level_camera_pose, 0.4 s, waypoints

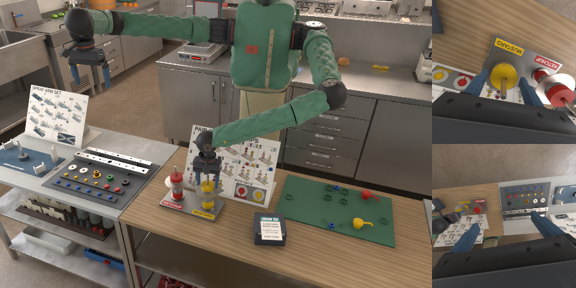R -439 460 1094, 0 100 0, -97 0 24, 110. L -33 897 1059, 0 100 0, -97 0 24, 68. Base. Camera 1044, 0 55 84, 100 0 0
R390615524500600500403500524110 L492724515500600500403500524068 B500500500

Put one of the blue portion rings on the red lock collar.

L497706514500600500402500520068
